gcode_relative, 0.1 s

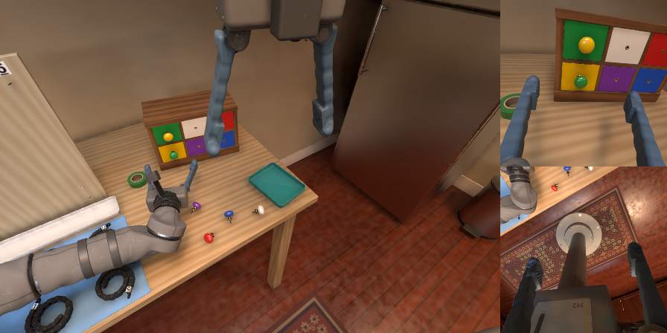R 327 -94 1255, 0 0 -100, 5 -100 0, 124. L 673 99 903, 99 -3 -13, -3 -100 -2, 124. Camera 100 -18 1430, 70 -16 -70, -22 -98 0

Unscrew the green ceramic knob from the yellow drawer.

T2 G91 G1 X1.5 Y-2.0 Z-2.4 A-0.5 B-0.3 C2.3 S124.0
